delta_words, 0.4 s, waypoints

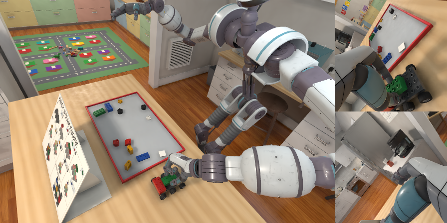R -218 327 1140, -26 25 -93, -95 9 29, 119, tips 21 -14 152, 30 130 154, 6 130 155. L 83 719 372, -33 93 -17, 56 4 -83, 13, tips 22 -35 153, 23 -81 155, 9 -56 79. Base. Camera 783, 7 67 74, 99 -10 0

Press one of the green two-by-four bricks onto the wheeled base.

R right 0t500500500 L left 2 down 5 close 13t502483495i503517495m500501501 B500500500
